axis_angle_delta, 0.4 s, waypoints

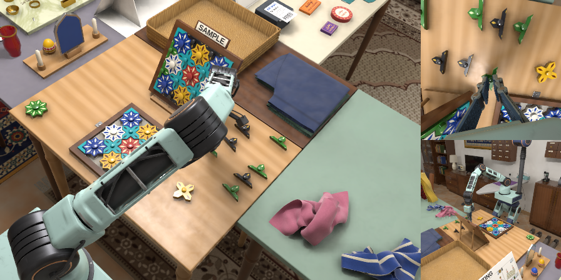R 613 45 60, 0 0 -100, -91 -40 0, 13. Base. Camera -65 -393 1142, 50 33 -80, 65 -76 9

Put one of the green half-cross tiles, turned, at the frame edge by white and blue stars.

position: -2.9 6.7 3.0; rotation: -0.01 0.01 -1.00 19.5; gripper: 0.8
base: 0.0 0.0 0.0
